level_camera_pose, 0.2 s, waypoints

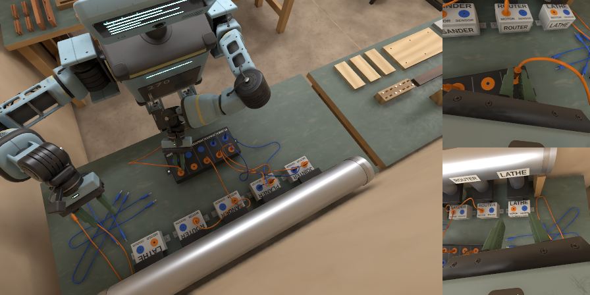R -321 645 59, 37 78 -50, -81 0 -59, 46. L -152 845 266, 6 67 -74, -100 1 -7, 11. Base. Camera 935, 2 92 39, 100 -2 0
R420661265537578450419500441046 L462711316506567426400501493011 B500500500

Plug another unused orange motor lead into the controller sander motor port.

L461713316506567426400501493000
